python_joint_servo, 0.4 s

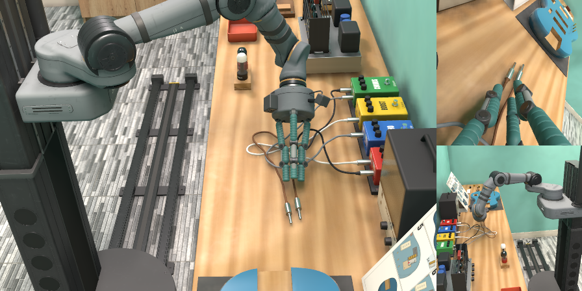R joints 38 -62 72 77 155 -82 84, 572 -152 45, -3 -78 -62, -3 -62 78, 23. Torso joints 798. Base. Camera 497 -1173 884, -7 80 -59, 100 4 -6
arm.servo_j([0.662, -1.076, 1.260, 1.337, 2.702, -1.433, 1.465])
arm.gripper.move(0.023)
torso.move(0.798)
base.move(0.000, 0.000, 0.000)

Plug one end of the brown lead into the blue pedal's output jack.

arm.servo_j([0.763, -1.142, 1.293, 1.394, 2.520, -1.302, 1.452])
arm.gripper.move(0.020)
